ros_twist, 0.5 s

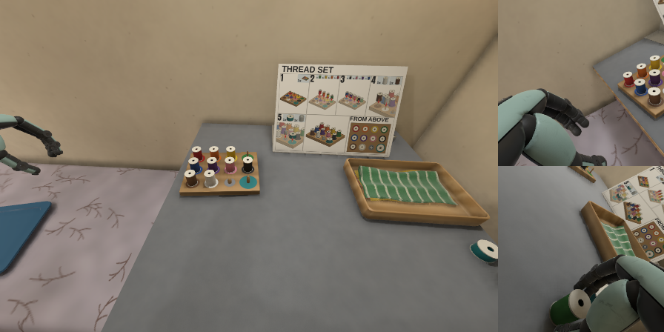R 332 -545 34, -2 3 -100, 83 56 1, 42, tips 12 12 105, 18 66 106, 4 67 105. L 477 366 232, 0 -33 -94, -100 -3 1, 36, tips 13 -15 104, 18 -64 105, 3 -64 105. Base. Head 0 28. Camera 222 0 455, 73 0 -69, 0 -100 0

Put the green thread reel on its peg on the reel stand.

right_twist: {linear: {x: 0.001, y: 0.002, z: 0.001}, angular: {x: 0.00, y: 0.00, z: 0.00}}
right_gripper: {position: 0.031}
right_thumb: {thumb_x: 0.000, thumb_y: 0.012, thumb_z: 0.000}
right_index: {index_x: 0.000, index_y: -0.010, index_z: 0.000}
right_middle: {middle_x: 0.000, middle_y: -0.010, middle_z: 0.000}
left_twist: {linear: {x: 0.000, y: 0.000, z: 0.000}, angular: {x: 0.00, y: 0.00, z: 0.00}}
left_gripper: {position: 0.037}
left_thumb: {thumb_x: 0.000, thumb_y: 0.000, thumb_z: 0.000}
left_index: {index_x: 0.000, index_y: 0.000, index_z: 0.000}
left_middle: {middle_x: 0.000, middle_y: 0.000, middle_z: 0.000}
cmd_vel: {linear: {x: 0.000, y: 0.000}, angular: {z: 0.000}}
head: {pan: 0.00, tilt: 0.00}
